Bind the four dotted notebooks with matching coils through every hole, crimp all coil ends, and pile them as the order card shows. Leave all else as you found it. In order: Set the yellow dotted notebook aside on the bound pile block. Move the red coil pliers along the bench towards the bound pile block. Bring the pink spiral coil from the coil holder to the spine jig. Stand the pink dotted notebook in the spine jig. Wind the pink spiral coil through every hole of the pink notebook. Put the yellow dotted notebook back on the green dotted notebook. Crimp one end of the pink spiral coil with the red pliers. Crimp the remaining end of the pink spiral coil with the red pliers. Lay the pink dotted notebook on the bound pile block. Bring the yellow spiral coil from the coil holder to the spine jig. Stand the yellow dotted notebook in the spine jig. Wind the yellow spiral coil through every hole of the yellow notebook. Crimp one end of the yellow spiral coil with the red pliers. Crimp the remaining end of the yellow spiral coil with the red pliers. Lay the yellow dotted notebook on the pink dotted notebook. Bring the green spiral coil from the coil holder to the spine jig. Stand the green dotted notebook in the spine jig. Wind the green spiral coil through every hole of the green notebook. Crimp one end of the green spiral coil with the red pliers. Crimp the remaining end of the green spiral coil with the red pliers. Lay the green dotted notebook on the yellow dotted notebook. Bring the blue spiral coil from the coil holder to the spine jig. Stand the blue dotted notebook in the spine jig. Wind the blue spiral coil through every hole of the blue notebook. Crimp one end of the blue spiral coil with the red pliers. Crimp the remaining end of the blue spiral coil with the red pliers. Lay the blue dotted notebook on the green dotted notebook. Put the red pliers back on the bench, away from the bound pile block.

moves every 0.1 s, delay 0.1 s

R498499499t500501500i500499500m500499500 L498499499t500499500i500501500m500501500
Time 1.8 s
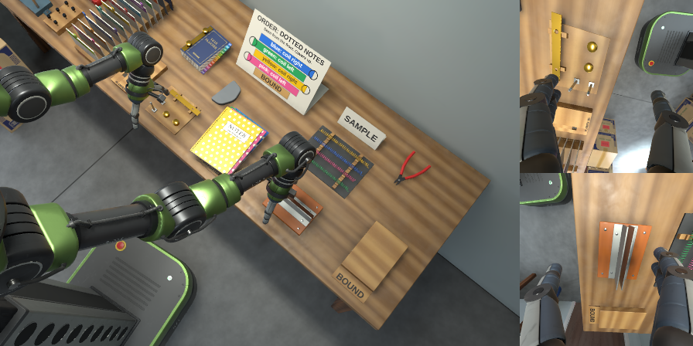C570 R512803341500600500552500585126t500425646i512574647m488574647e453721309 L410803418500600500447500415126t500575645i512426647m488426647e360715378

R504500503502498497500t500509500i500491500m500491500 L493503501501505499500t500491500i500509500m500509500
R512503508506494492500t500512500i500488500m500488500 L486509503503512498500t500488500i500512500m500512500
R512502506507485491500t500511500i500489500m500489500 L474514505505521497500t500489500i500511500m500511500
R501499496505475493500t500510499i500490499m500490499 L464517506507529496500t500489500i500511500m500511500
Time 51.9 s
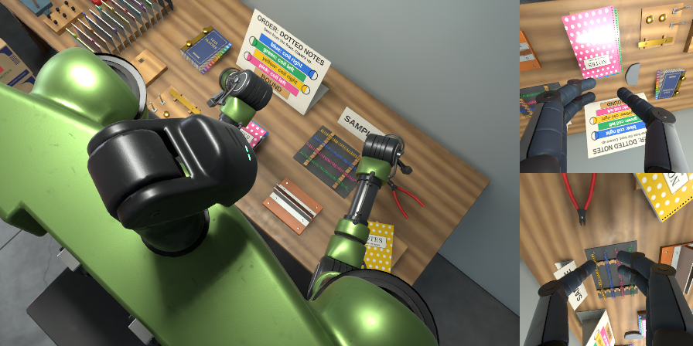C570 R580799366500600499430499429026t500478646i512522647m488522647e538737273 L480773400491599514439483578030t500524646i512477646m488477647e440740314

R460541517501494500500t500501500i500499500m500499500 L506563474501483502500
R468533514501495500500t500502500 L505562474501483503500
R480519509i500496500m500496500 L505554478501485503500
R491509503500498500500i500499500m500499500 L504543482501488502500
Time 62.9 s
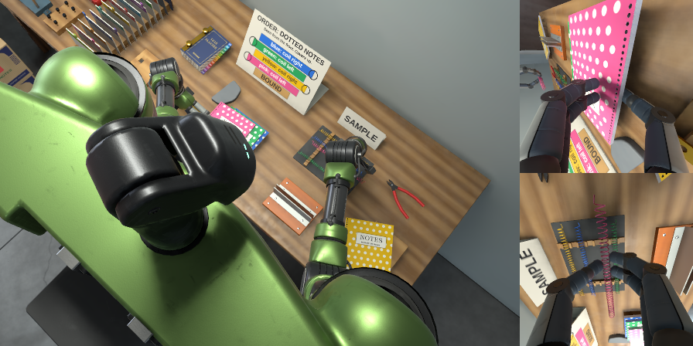C570 R562807369499600501433500425008t500487645i512512646m488512646e534738271 L453821412562564454449577539023t500524646i512483646m488485647e440734353

Li500505500m500505500
Li500506500m500505500
Li500505500m500506500
Li500505500m500506500
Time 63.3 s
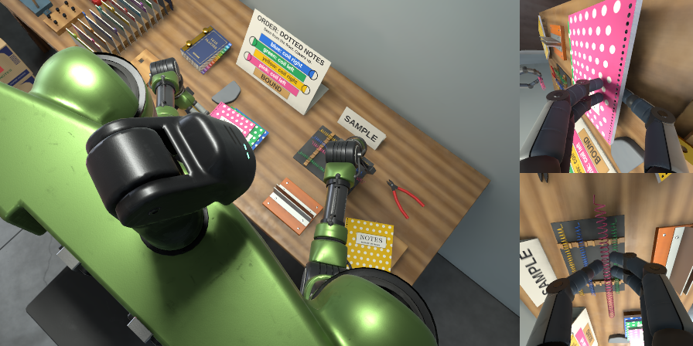C570 R562807369499600501433500425008t500487645i512512646m488512646e534738271 L453821412562564454449577539018t500524646i512489647m488490647e440734353

Li500505500m500501500
Li500505500m500500499
Lt500498499i500501499m500503498
Lt500489496i500507496m500510496
Lt500480492i500514493m500516493
Lt500475489i500519490m500520490
Li500518491m500520490
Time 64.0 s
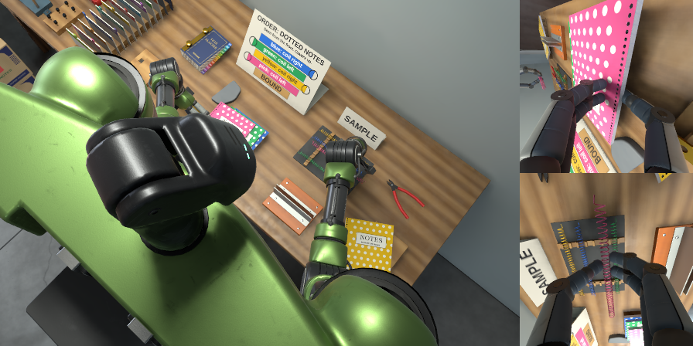C570 R562807369499600501433500425008t500487645i512512646m488512646e534738271 L454821412562563454449577538013t500522645i512492646m488492646e440734354

Lt500478491m500521490
Li500519491
hold
hold
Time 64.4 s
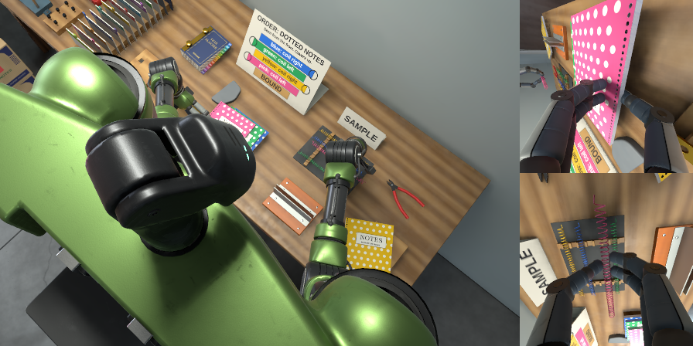C570 R562807369499600501433500425008t500487645i512512646m488512646e534738271 L454821412563562453450578538011t500520644i512492646m488492647e439734354

R499497488506500495500 L502488497502500503500
R498493477512500489500 L504476495502500504500
R496490462519499483500 L508465492502500505500
R496486454524499479500 L512460488
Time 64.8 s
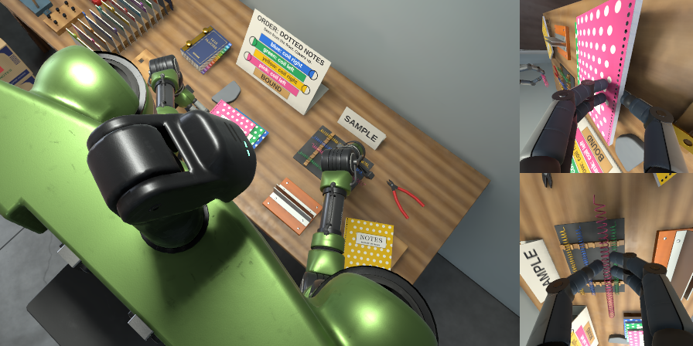C570 R562805363509599511434515426008t500487645i512512646m488512646e531740259 L454815411561564454448577538006t500518644i512495645m488495646e441736349

R495486450526498477500 L515459486
R495486451526498477500 L516460486501500501500i500513493m500516492
R495487454525497477500 L514456489501501501500
R495488456524497478500 L510451492502501501500
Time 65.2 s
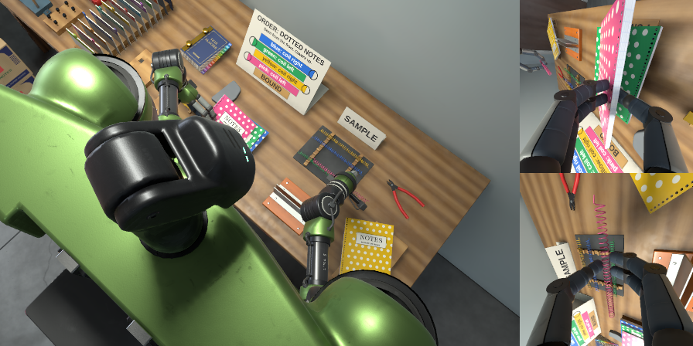C570 R561801348533586539444551435008t500487645i512512646m488512646e528739231 L459802407560566455447575540003t500516643i512496645m488496646e443738340

R495488456525497478500 L512449489506504503500
R495487454526497477500i500496499m500496499 L521453480514509506500t500486494i500515491m500517490
R494486452528497476500 L530460470521514509500
R494486451529497475500 L535468464526518511500
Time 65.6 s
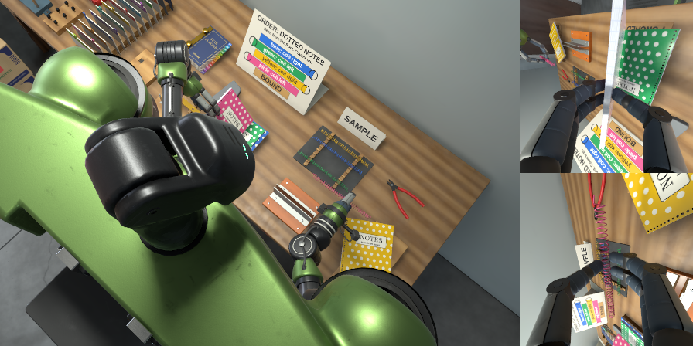C570 R561796334551561561462579452008t500487645i512513646m488513646e531735215 L465787402551576460446565553002t500515642i512495645m488496646e445740329

R495487454527497477500 L535474462528519511500
R496489461523497480500m500495498 L534480462528520510500
R496492473516498485500t500505498 L532485463528521508500
R497496485509499491500m500496498 L529489464528522507500t500487495i500516491m500518489
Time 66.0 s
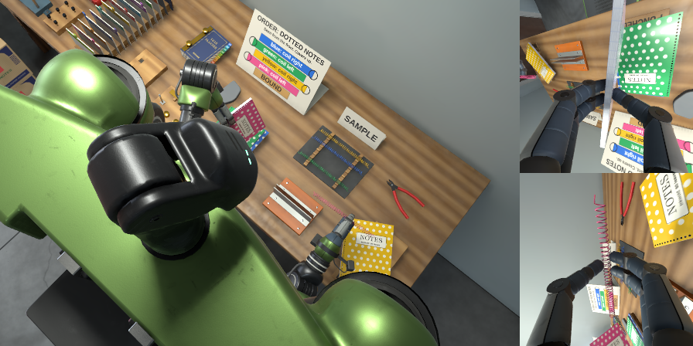C570 R560792320559529575484596476008t500488645i512513646m488513646e536733212 L477780390533592478455536582002t500515642i512495645m488496646e441740308

L527493464528523506500
R499499499i500496499 L525496464528523505500
L524500464528524504500
Ri500495498m500495498 L522503464527524503500
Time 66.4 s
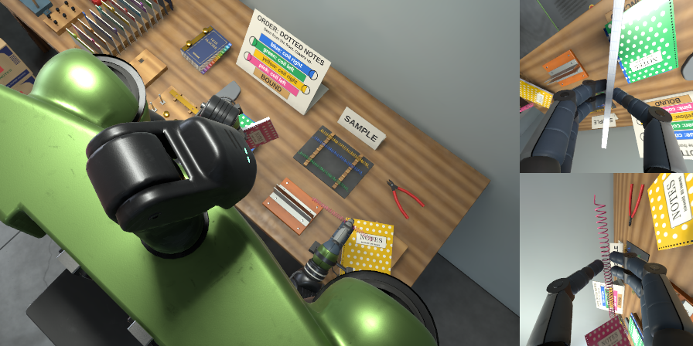C570 R559791319560524576488597479008t500488645i512513646m488513646e536734213 L485778379522597502477503597002t500515642i512495645m488496646e425735293

L520506464527524502500
L518508464527524501500
L516511464527525501500
L514513464527525500500
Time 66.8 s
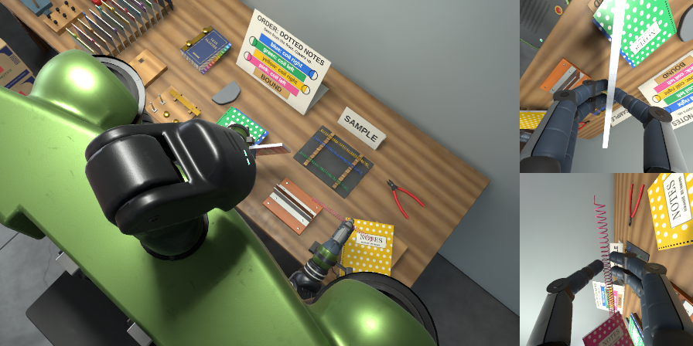C570 R559791319560524576487597479008t500488645i512513646m488513646e536734213 L492781368523594526505472596002t500515642i512496645m488496645e401727298

Rt500506497 L512515464527524499500
L510515466527523498500
Ri500495498 L508514467526522498500
Rt500507497i500494498m500494498 L506513468524520497500
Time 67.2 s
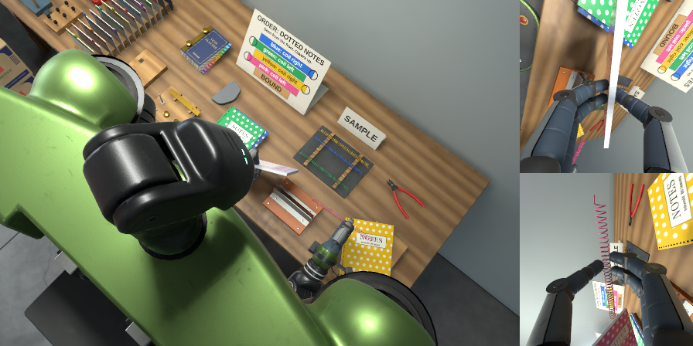C570 R559791319560524576488597479008t500488644i512513646m488513646e536734213 L495786357533582546529445578003t500516643i512496645m488497645e390723325

Rt500508497i500493497m500493498 L504513469523519497500
Rt500509497 L502512470522517497500
Ri500492497m500492497 L501510472520515498500
Rt500508497i500493497 L500506479514511499500
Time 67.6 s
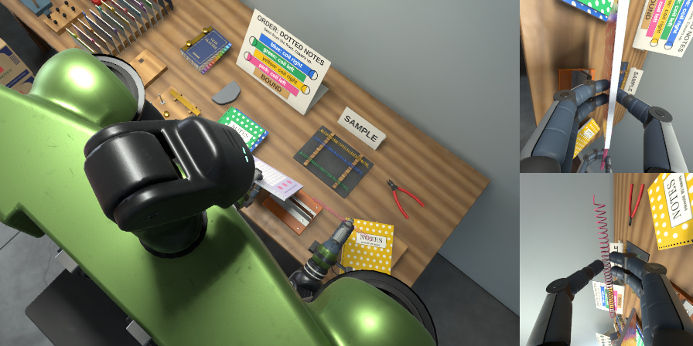C570 R559791319560524576487597479007t500488645i512513646m488513646e537734213 L496790347546567558540426554003t500516643i512496645m488497645e403725351

L500503488
Rt500507497m500493498
hold
Ri500494498m500494498
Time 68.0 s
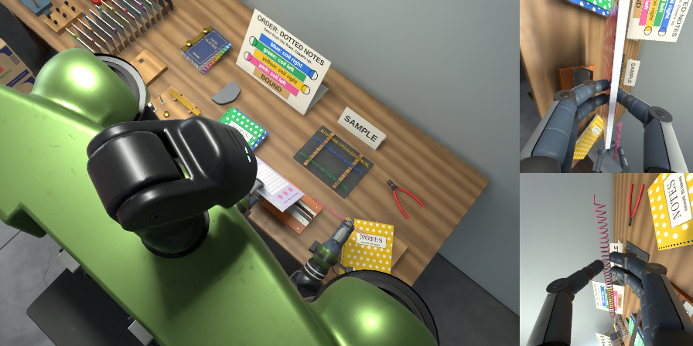C570 R559791319560524576487597479007t500488645i512512646m488513646e537734213 L497790345549564559543423547003t500516643i512496645m488497645e409726356

hold
hold
hold
R501501500 L500500500
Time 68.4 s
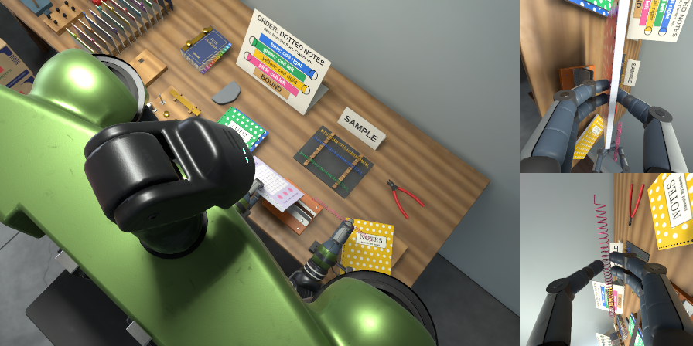C570 R559791319560524576487597479007t500488645i512513646m488513646e536734213 L497790344549564559543423547003t500516643i512496645m488497645e409726356

hold
hold
hold
B500498500
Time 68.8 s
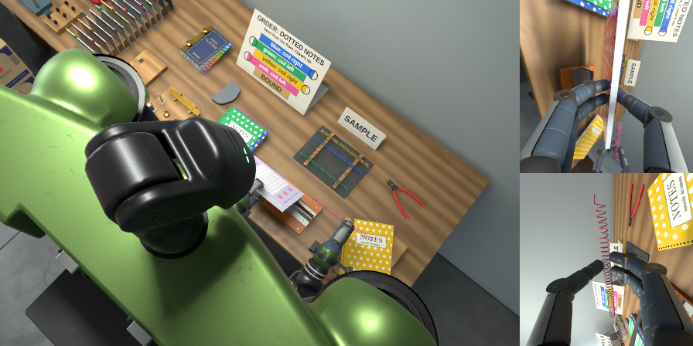C570 R560791319560524576488597479007t500488645i512513646m488513646e536734213 L497790345549564559543423547003t500516643i512496645m488497645e409726356

B497488500
B494473500
B491460499
R504500493501500501500 B490456499
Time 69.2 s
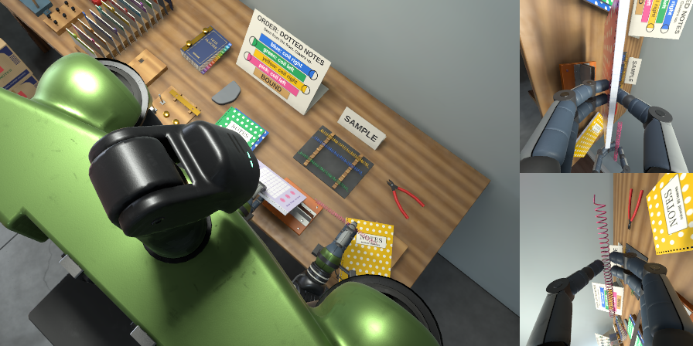C570 R564791313560525576488597478007t500488645i512513646m488513646e542734206 L501791339549564559543423548003t500516643i512496645m488497645e414726348

L504498494501500500500 B491462499
B495477500
hold
hold
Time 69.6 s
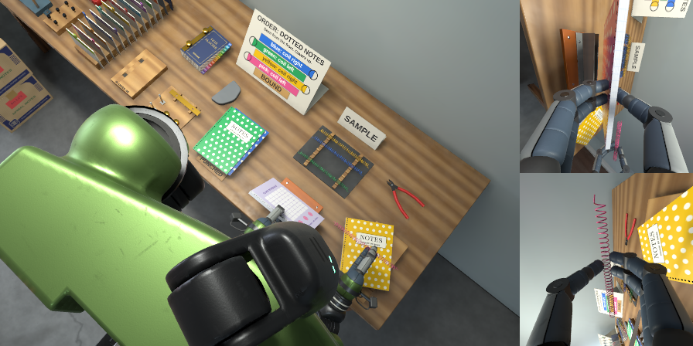C570 R574792300560524576486597480007t500488645i512513646m488513646e549734197 L511790325549563560543423546003t500516643i512496645m488497645e421726339

hold
hold
hold
L505497492501500500500
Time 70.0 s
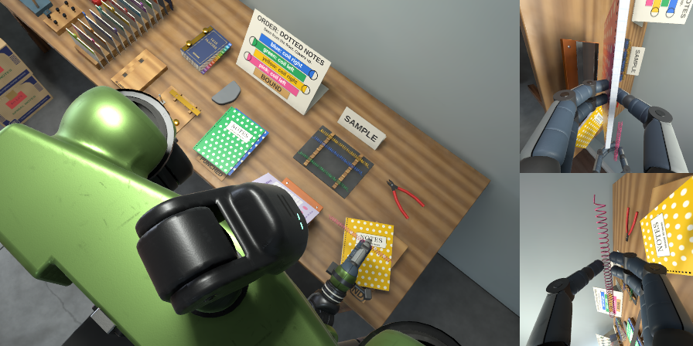C570 R571791305560525576487597479007t500488645i512513646m488513646e548734198 L508791330550564559543423547003t500516643i512496645m488497645e420726340

L503498494
Lt500486495m500518490
Rt500506498
hold
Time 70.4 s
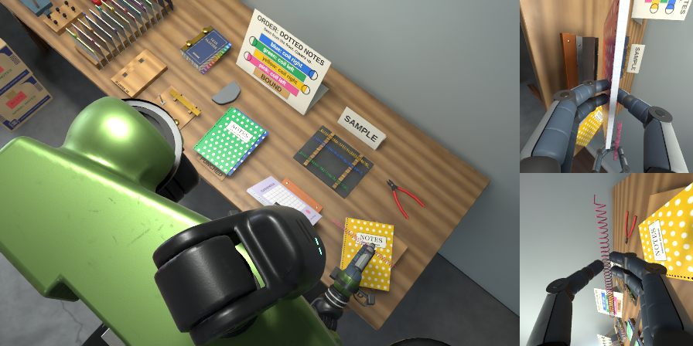C570 R572791302560524576487597479007t500488645i512513646m488513646e548734197 L509790328549563559543423547003t500517644i512497644m488497645e421726340

hold
hold
L498505497502501499500
Ri500495498 L497509496503502499500
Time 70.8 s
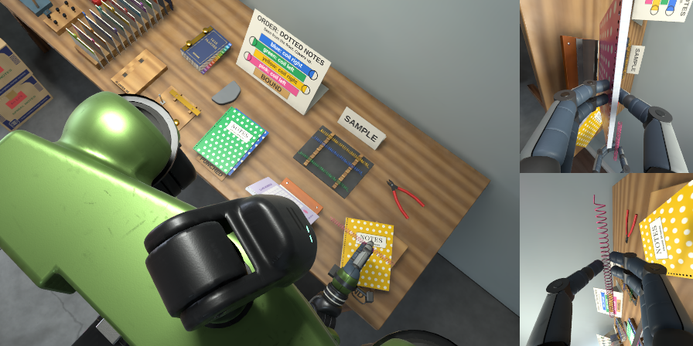C570 R571791303560525576487597479008t500488645i512513646m488513646e548734197 L508791329550563559543423547003t500517644i512497644m488498645e421726340

L496511496500502501500
L498508498496502505500
Rt500506498 L501502503491501509500
L505495507488500511500
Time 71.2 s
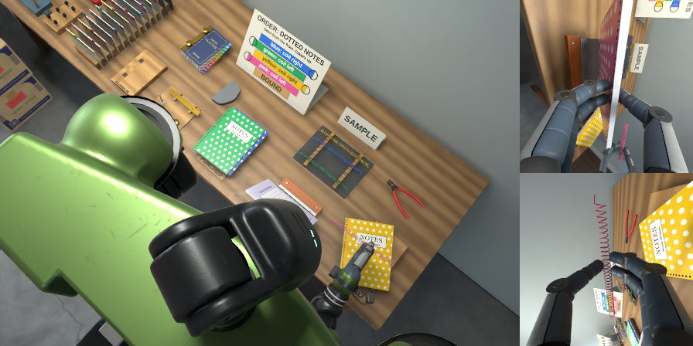C570 R572791303560525576487597479008t500488645i512513646m488513646e548734197 L508794328548567557547426548003t500517644i512497644m488498645e421725341

L508489509486500512500
L510486511485500513500
L512486512485500513500
L513487514485500513500
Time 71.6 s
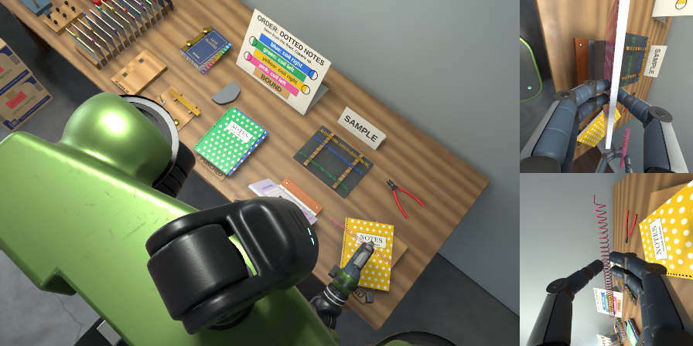C570 R571791303560524576487597479008t500488645i512513646m488513646e548734197 L510791331536582544557443559003t500517644i512497644m488498645e405723321

L515489516485500513500
L517489518485500512500
L519491520485500512500
L519494521485500513500t500484494i500513493
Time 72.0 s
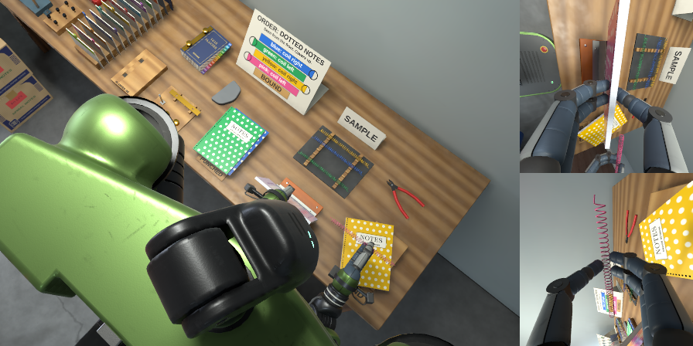C570 R572791303560524576487597479008t500488645i512513646m488513646e548734197 L515789336523593529563463568003t500517644i512497644m488498645e408726297

L519499520484501514500
L517503518484501515500
L514505514484501514500
L510505510485501513500
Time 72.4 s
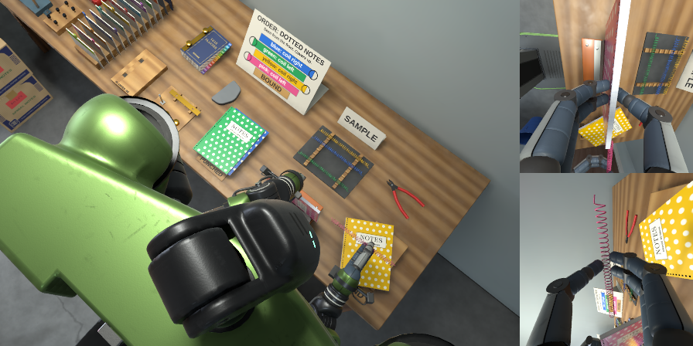C570 R572791303560525576487597479008t500488645i512513646m488513646e548734197 L521789342507599511568487573003t500517644i512497644m488498645e425734290

L505503506489501509500
hold
L499500500498500502500
hold
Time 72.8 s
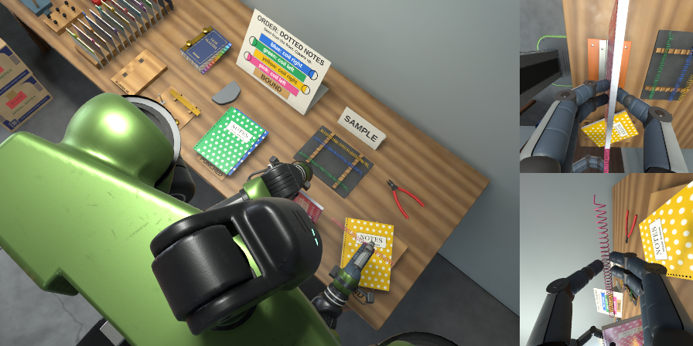C570 R572791303560525576487597479008t500488645i512513646m488513646e548734197 L522790344499600501569500573003t500517644i512497644m488498645e433737292

hold
hold
hold
R495499502 L500506500
R490499503500501500500 L500513500
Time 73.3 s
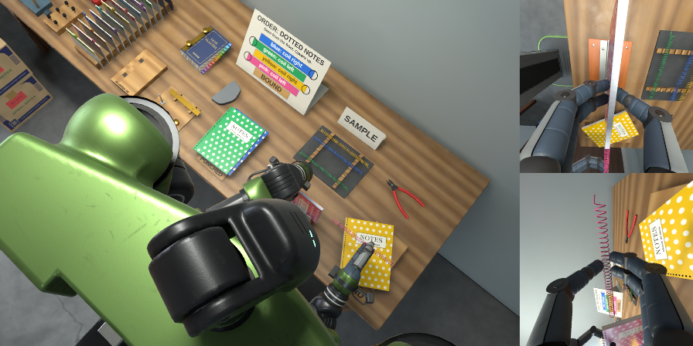C570 R572791303560525576487597479008t500488645i512513646m488513646e548734197 L522790344499600501569500573003t500517644i512497644m488498645e433737292

R486499505 L499516500
R486500504500502500500 L499514500
R490500503 L499511500
L499508500
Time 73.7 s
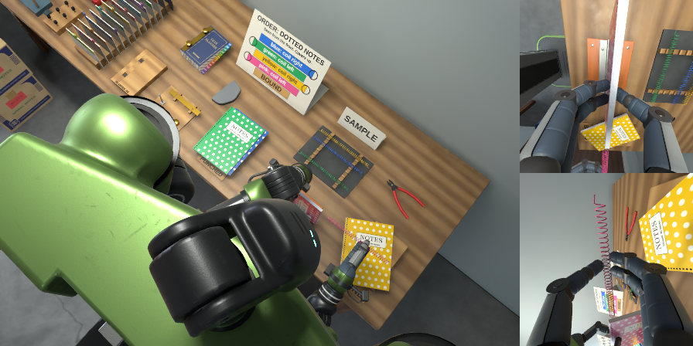C570 R568791304561524575487597479008t500488645i512513646m488513646e553735201 L522795344499600501569500573003t500517644i512497644m488498645e433737292

L500505500
hold
hold
hold
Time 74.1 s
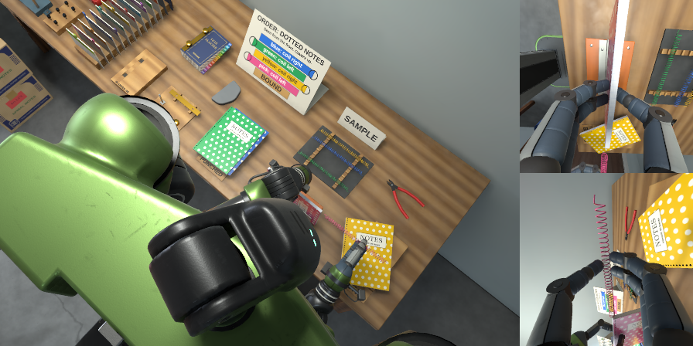C570 R567791304562525575487597479008t500488645i512513646m488513646e553735202 L522797344499600502569500573003t500517644i512497644m488498645e434737292

hold
hold
hold
L500500500
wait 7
Lt500488496i500509496m500511494
Lt500496499i500503499m500503499
Lt500501500i500499500m500499500
Lt500502500i500498500m500498500
Lt500503500i500497500m500497500
Lt500504500i500495500m500495500
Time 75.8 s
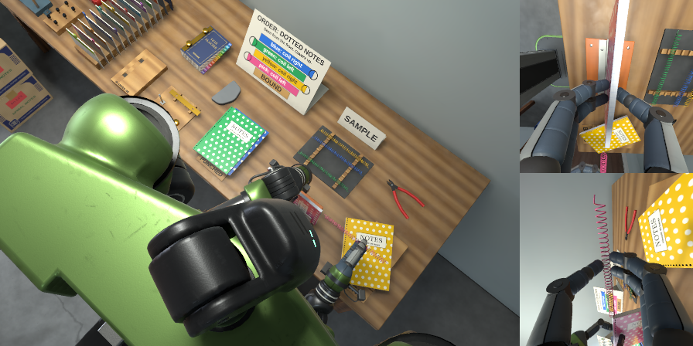C570 R567791305562525575487597479008t500488645i512513646m488513646e553735201 L522797344499600501569500573007t500520644i512495645m488496645e434737292

Lt500509501i500485501m500484501
Lt500506501m500485501
Lt500502501i500488501m500487501
Lt500497501i500494501
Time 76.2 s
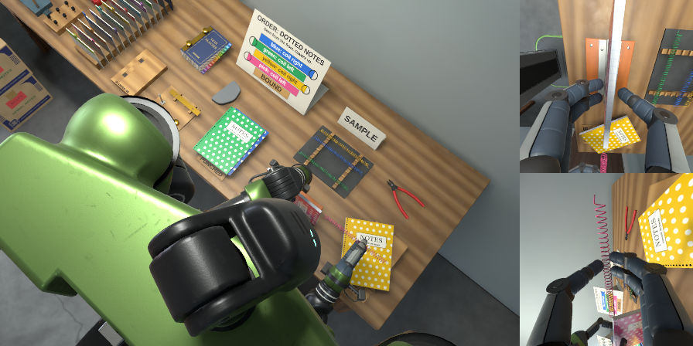C570 R567791305562525575487597479008t500488645i512513646m488513646e553735201 L522797344499600501569500573027t500527645i512483646m488483646e434737292

L502499498i500497501
L512498489500499500500
L524496478499498499500t500499500
L538493467498497499500i500499500
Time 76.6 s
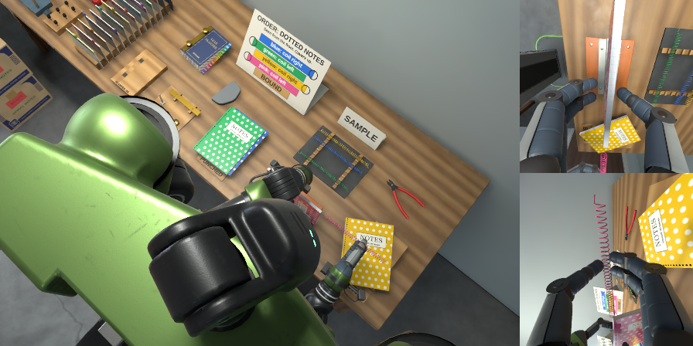C570 R567791305562525575487597479008t500488645i512513646m488513646e553735201 L524797342499600501568500573028t500524646i512479646m488478646e435738294

L548491460498497498500
L553490457498497498500
L552490457496497499500
L544492465490498504500
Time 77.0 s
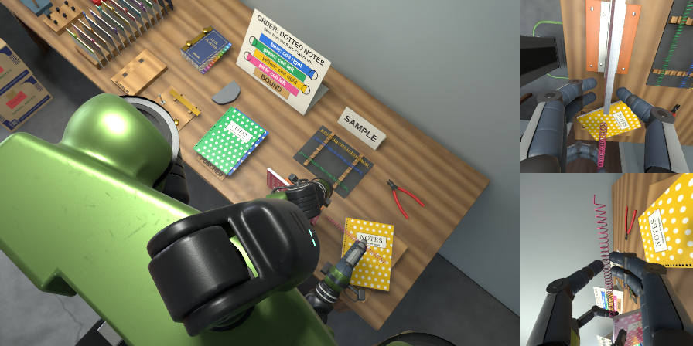C570 R567791305562525575487597479008t500488645i512513646m488513646e553735201 L540794330501600500566500575028t500523646i512478646m488478646e445740302

L533494475484499511500
L521497487477500518500
L512499494473501522500
L507500499471501524500
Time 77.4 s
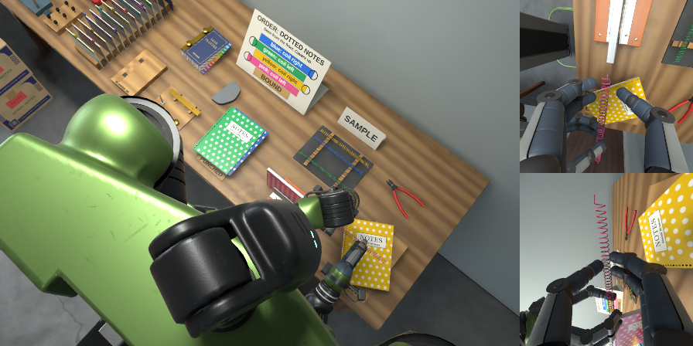C570 R567791304562525575486597479008t500488645i512513646m488513646e553735201 L551792321488597481563522574028t500523646i512478646m488478646e464740305

L505500501470502525500
L504500501470501525500
L504500501470501525500
L503501500470501525500
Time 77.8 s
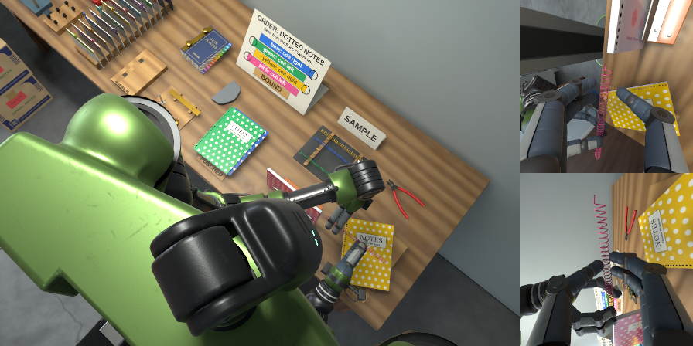C570 R567791305562525575486597479008t500488645i512513646m488513646e553735201 L552793320461578450551563558028t500523646i512478646m488478646e485736313

L503502499471501524500
L502502499475501521500
L501501499481501516500
L499500499488501510500
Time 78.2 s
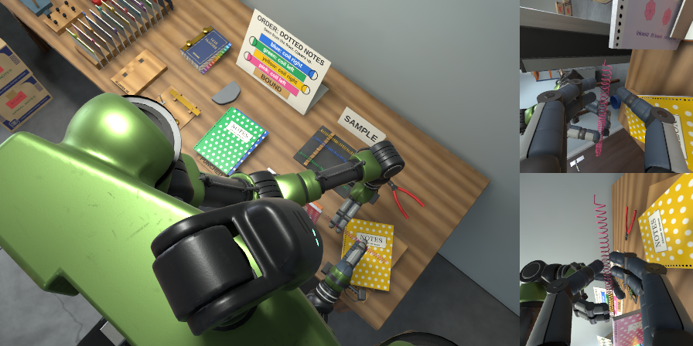C570 R567791305562525575486597479008t500488645i512513646m488513646e553735201 L553792320444545431531589533028t500523646i512478646m488478646e504726323

hold
hold
hold
hold
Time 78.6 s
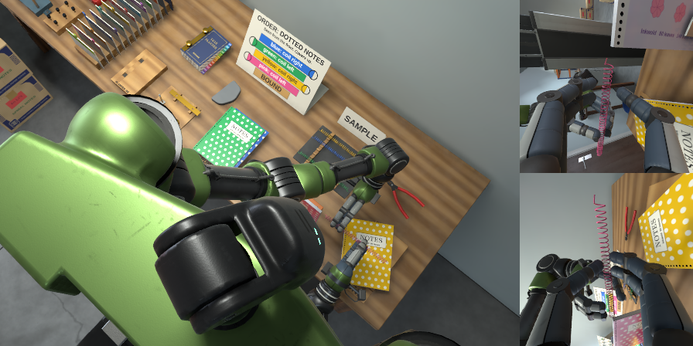C570 R567791305562525575486597479008t500488645i512513646m488513646e553735201 L553792320441536428526593525028t500523646i512478646m488478646e507723325

hold
hold
hold
hold
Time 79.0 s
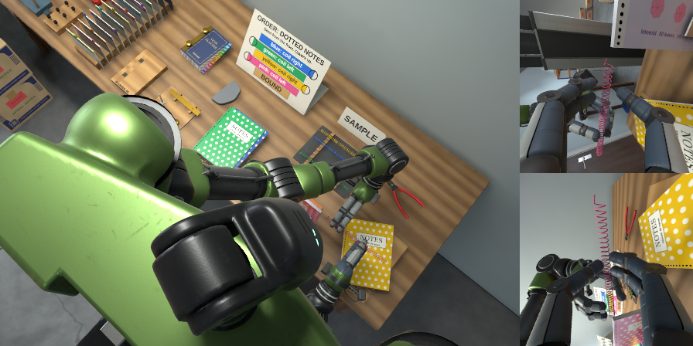C570 R567791305562525575486597479008t500488645i512513646m488513646e553735201 L553792320441536428526593526028t500523646i512478646m488478646e507723325

L498499500
L497499500
hold
hold
hold
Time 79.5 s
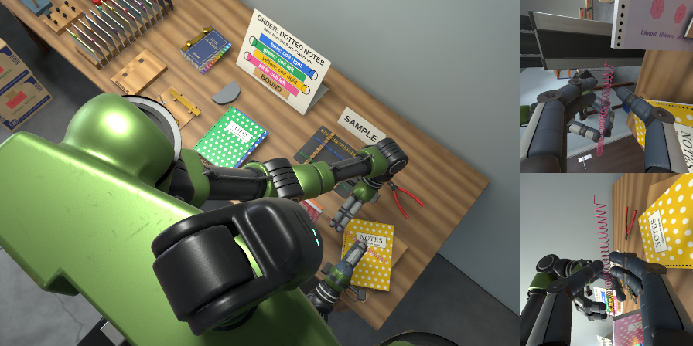C570 R567791305562525575486597479008t500488645i512513646m488513646e553735201 L553792320441536428526593526028t500523646i512478646m488478646e507724324

L501499500
L502498500500500499500t500495500i500504500m500504500
Li500510500m500510500
L501498499t500495500i500510500
Lt500494500i500505500m500505500
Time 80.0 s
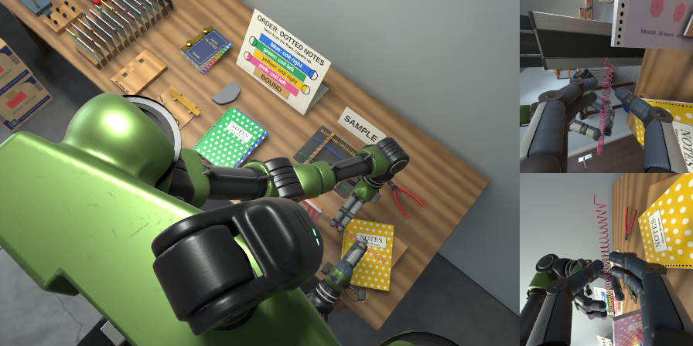C570 R567791305562525575486597479008t500488645i512513646m488513646e553735201 L554792320441536428526593526019t500519646i512483647m488483647e507723325

Lt500494500i500503500m500503500
Lt500498499
Lt500494497i500506498m500506498
Lt500493496i500508497m500507497
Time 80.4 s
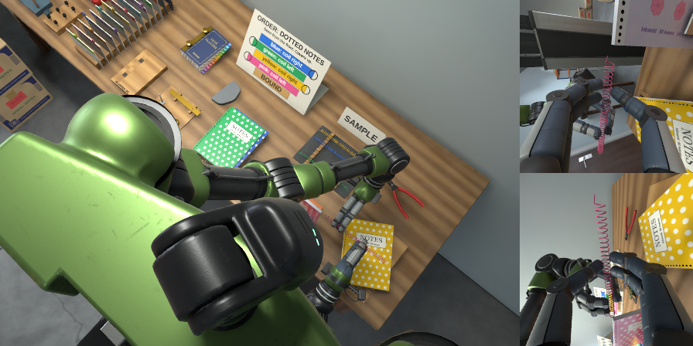C570 R567791305562525575486597479008t500488645i512513646m488513646e553735201 L554792320441537428526593526011t500515645i512487647m488487647e508723325

hold
Lt500492497i500507498m500507498
Lt500490496i500508497m500508497
Li500509497m500509497
Li500508497
Lm500508497
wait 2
Rt500503499i500498500m500497499 Lt500491497i500507497
Rt500501500i500499500m500499500
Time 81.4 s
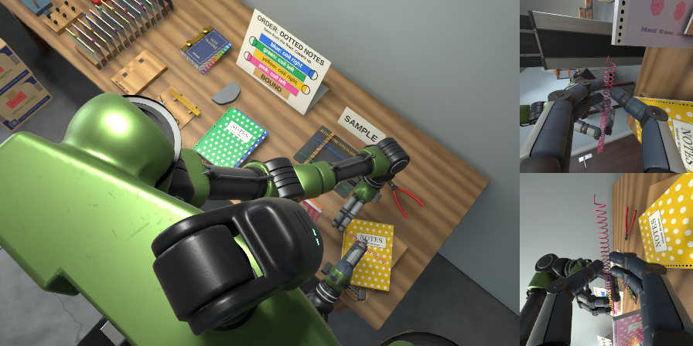C570 R567791305562525575486597479008t500487645i512513646m488513646e553735201 L554792320441537428526593526008t500514644i512489646m488489646e508723325

Rt500498500i500501500m500502500
Rt500497500i500503500m500503500 Lm500507497
Rt500496500i500504500m500504500 Lt500492497
Rt500493500i500507500m500506500
Ri500505500
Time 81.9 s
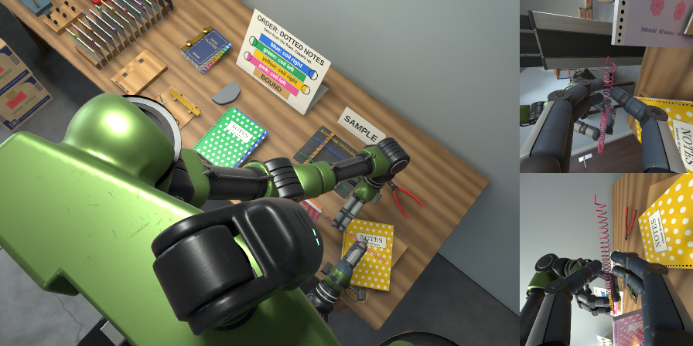C570 R567791305562525575486597479015t500484645i512516646m488516647e553735201 L554792320441537428526593526008t500514644i512489646m488489646e508723325

hold
Rt500498500m500502500
Ri500501500 Li500506498
hold
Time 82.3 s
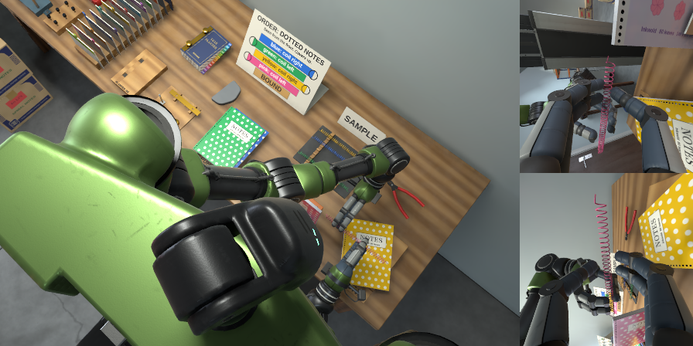C570 R567791305562525575486597479025t500479645i512520646m488521647e553735201 L554792320441537428526593526008t500514644i512489646m488489646e508723325

hold
Lt500493497i500507497
hold
R497499500
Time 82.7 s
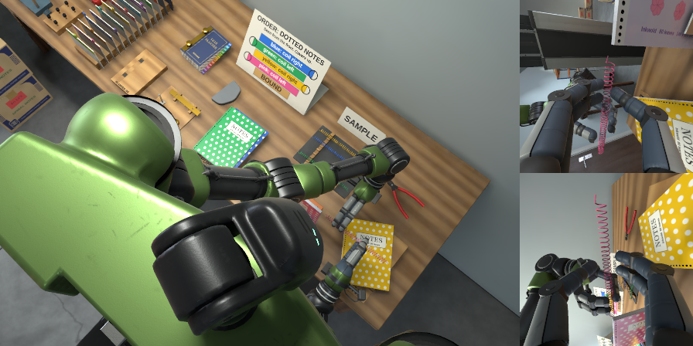C570 R567791305562525575486597479025t500478645i512521647m488521647e553735201 L554792320441537428526593526008t500514644i512489646m488489646e508723325

hold
hold
Lt500491497i500507497
Lm500508497
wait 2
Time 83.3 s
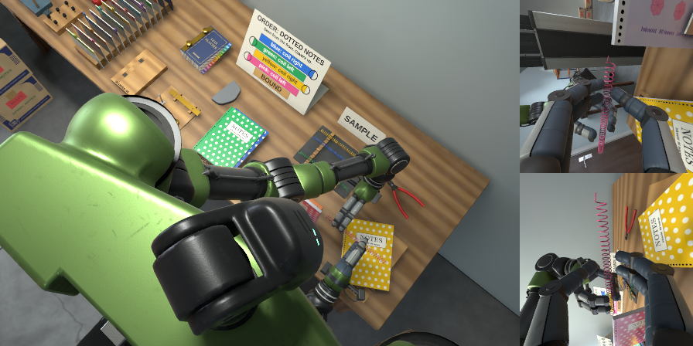C570 R567791305562525575486597479025t500478645i512521647m488521647e553735202 L554792320441537428526593526008t500514644i512489646m488489646e508723325

L498499500508500493500
L498498499515500486500
L496497498522499480500
L495495497524498478500
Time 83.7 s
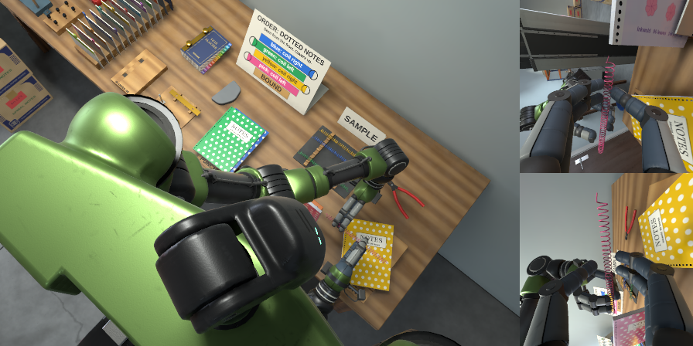C570 R567791305562525575486597479025t500478645i512521647m488521647e553735202 L554792320447553434537585538008t500514644i512489646m488489646e498730319

L495495496525498478500
L496496497525499477500
L497497497525499477500
L497497497525499477500t500492497m500507497
